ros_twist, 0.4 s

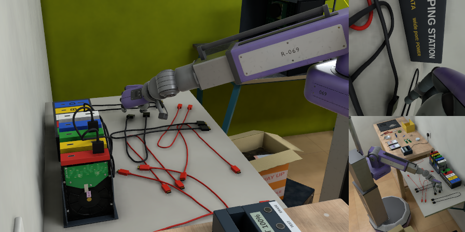R 392 -584 32, -38 -62 -68, 86 -52 0, 22, tips 16 19 122, 15 77 123, 7 34 79, -8 30 71, -18 31 63. Base. Camera 992 511 604, -52 -74 -43, -82 57 2

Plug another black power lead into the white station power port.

twist: {linear: {x: 0.004, y: 0.006, z: 0.022}, angular: {x: 0.00, y: 0.00, z: 0.00}}
gripper: {position: 0.018}
thumb: {thumb_x: -0.001, thumb_y: 0.006, thumb_z: 0.002}
index: {index_x: 0.000, index_y: -0.005, index_z: 0.000}
middle: {middle_x: 0.000, middle_y: 0.003, middle_z: 0.010}
ring: {ring_x: 0.001, ring_y: 0.004, ring_z: 0.014}
little: {little_x: -0.001, little_y: 0.003, little_z: 0.004}
cmd_vel: {linear: {x: 0.000, y: 0.000}, angular: {z: 0.000}}
